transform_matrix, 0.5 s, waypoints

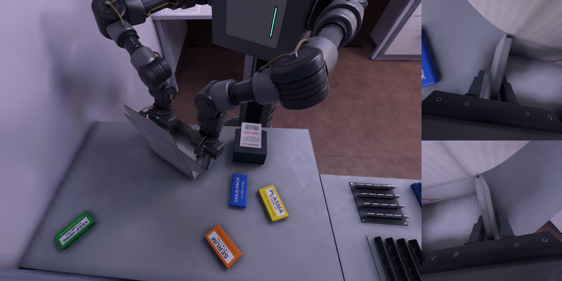R 553 -157 27, 34 -1 -94, -4 -100 0, 29. L 563 62 27, 34 -1 -94, -3 -100 0, 34. Base. Camera 829 312 701, -45 -35 -82, -56 83 -5
right matrix: 0.941 -0.036 0.337 0.553 -0.034 -0.999 -0.013 -0.157 0.337 0.001 -0.941 0.027; gripper: 0.029
left matrix: 0.941 -0.031 0.338 0.563 -0.029 -1.000 -0.011 0.062 0.338 0.000 -0.941 0.027; gripper: 0.034
base: 0.000 0.000 0.000

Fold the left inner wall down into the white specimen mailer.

right matrix: 0.939 -0.034 0.342 0.554 -0.031 -0.999 -0.013 -0.157 0.342 0.002 -0.940 0.034; gripper: 0.034
left matrix: 0.941 -0.031 0.338 0.563 -0.029 -1.000 -0.011 0.062 0.338 0.000 -0.941 0.030
